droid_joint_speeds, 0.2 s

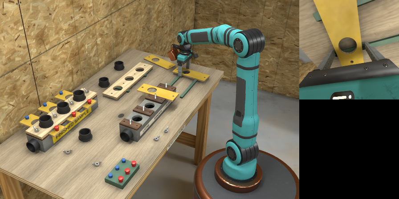R joints 38 3 111 0 66 -30, 535 -363 26, 0 0 -100, 14 99 0, 94. Base. Camera -120 1549 1157, 35 -75 -56, -91 -42 -1

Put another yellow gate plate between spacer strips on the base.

[0.00, 0.00, 0.00, 0.00, 0.00, 0.00, 0.51, 0.000, 0.000, 0.00]
